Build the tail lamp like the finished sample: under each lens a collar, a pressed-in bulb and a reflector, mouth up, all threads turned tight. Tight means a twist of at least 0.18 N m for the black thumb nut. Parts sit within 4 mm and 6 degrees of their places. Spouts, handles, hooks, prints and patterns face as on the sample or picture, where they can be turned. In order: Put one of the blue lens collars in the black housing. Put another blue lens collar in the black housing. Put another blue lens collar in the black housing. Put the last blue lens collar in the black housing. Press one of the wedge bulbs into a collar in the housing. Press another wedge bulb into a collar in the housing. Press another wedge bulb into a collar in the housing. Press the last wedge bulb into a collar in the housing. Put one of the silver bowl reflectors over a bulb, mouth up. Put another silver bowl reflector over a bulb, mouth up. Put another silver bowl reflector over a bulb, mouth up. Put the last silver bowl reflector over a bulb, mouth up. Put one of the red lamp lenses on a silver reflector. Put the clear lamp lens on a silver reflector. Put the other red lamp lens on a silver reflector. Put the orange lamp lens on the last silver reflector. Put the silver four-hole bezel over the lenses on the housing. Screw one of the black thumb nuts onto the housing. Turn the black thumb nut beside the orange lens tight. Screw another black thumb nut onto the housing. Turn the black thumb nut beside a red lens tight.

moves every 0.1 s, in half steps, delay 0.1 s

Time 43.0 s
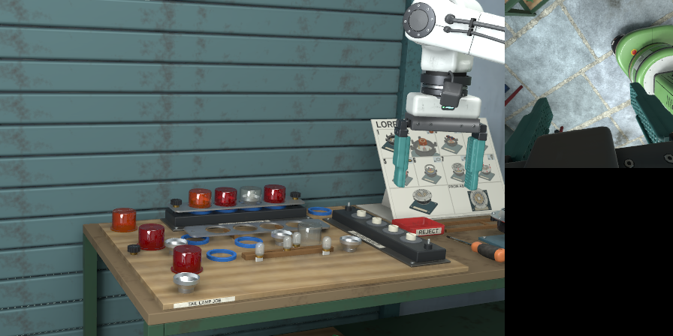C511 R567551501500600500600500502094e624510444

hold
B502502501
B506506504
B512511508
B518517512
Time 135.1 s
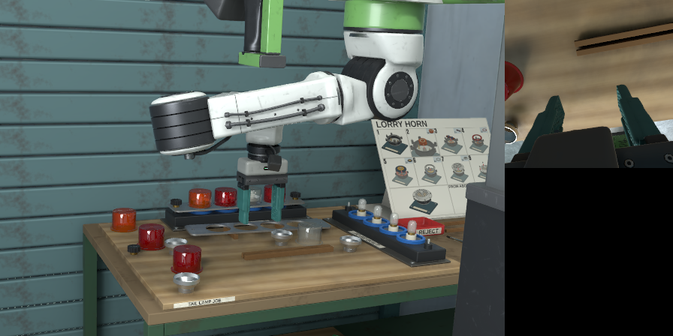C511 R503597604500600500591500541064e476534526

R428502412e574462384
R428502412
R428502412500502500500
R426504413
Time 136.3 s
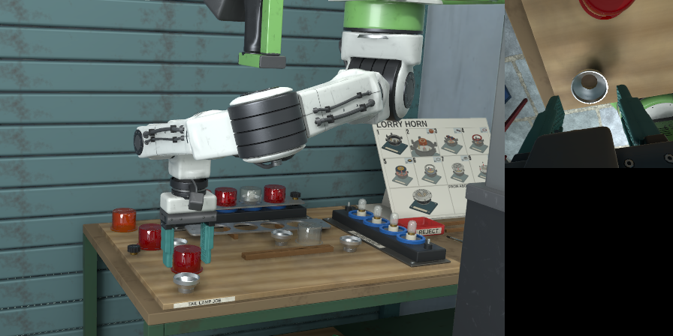C511 R473607567500600500592500540064e505529493

hold
R501508502
R501520502
R500536503
R500544503
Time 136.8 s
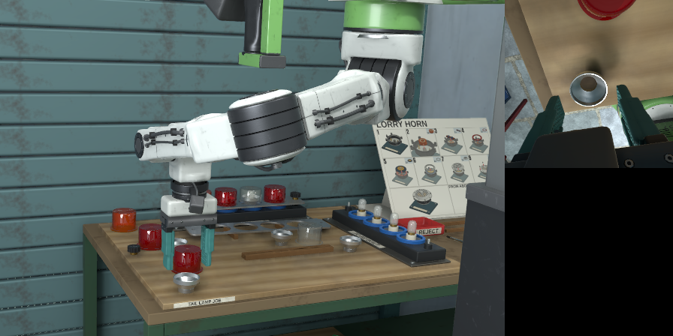C511 R473610567500600500592500540064e504532494

R501538502
R502524499
R500512500
R500504500
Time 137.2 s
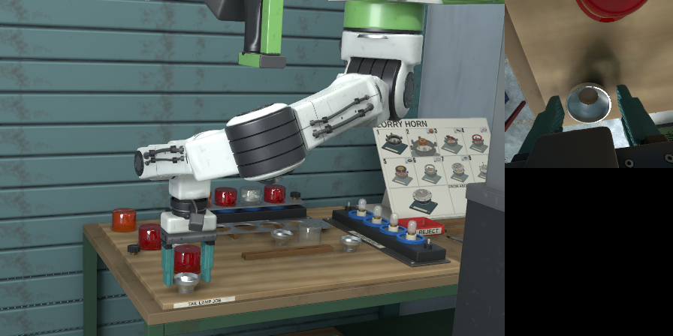C511 R473617568500600500592500540064e504536494

hold
R500498500500500500481
hold
hold
hold
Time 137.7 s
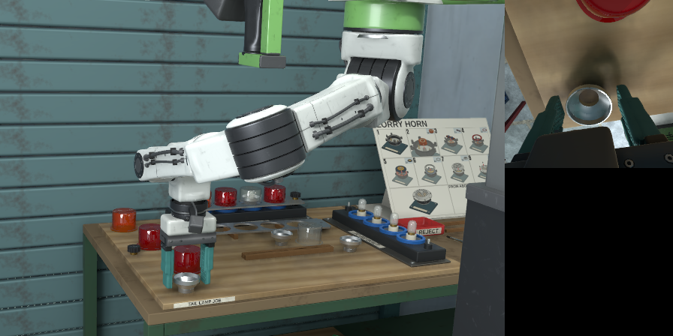C511 R473617568500600500592500540059e504536494

hold
hold
hold
R500500500500500500495
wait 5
R500488500
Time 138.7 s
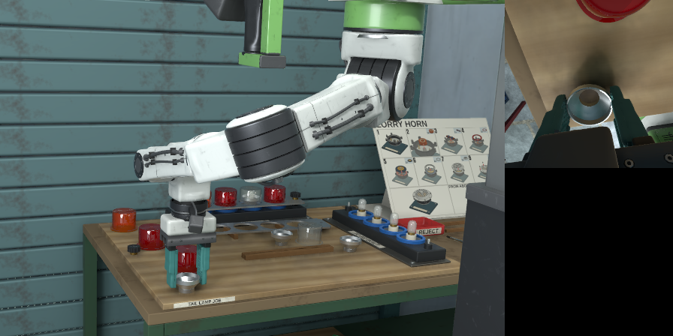C511 R473617568500600500592500540049e504536494

R501472502
R505446503
R511428512
R528424532
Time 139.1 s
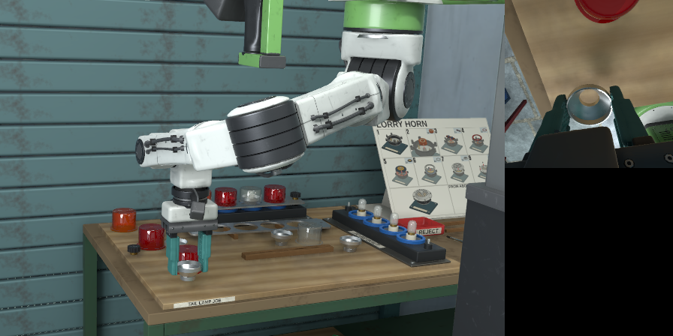C511 R475605570500600500591500540049e504531494

R543434552e465464523
R556456570
R564480579
R568494584
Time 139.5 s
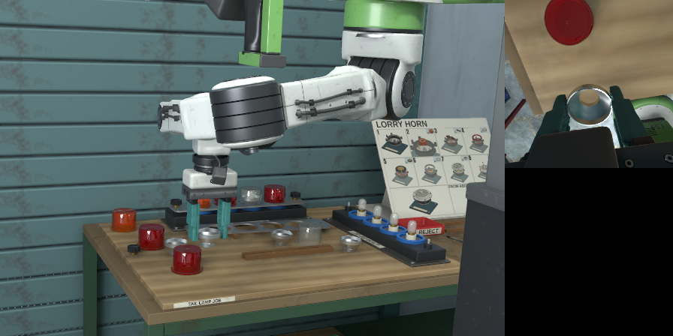C511 R485597583500600500592500540049e494527501

R570496582
R570496582
R568496584e425522609
R568496584
